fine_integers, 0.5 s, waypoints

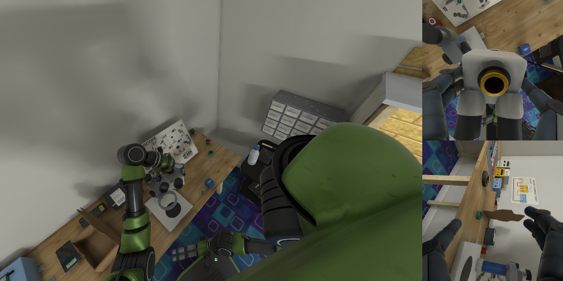R 242 23 869, 43 89 -17, -4 20 98, 102, tips 0 -60 145, 12 59 146, -12 59 147. L 487 -103 1097, 7 -12 -99, -35 -93 9, 85, tips 0 52 145, 12 -51 146, -12 -51 146. Base. Camera 98 -49 1707, 55 -40 -73, -59 -81 0
24202,2298,86864,3454,21267,17487,10197,0,-6017,14539,1151,5886,14638,-1152,5893,14683,48740,-10306,109736,29887,-5271,1332,8519,0,5168,14488,1151,-5063,14638,-1151,-5058,14640,0,0,0

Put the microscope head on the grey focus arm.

24244,2235,86832,3444,21264,17469,10230,0,-5965,14526,1152,5864,14620,-1151,5850,14665,46453,-3937,108736,31145,3852,273,7094,0,1297,13813,1152,-1906,14244,-1151,-2009,14253,20,-45,-3
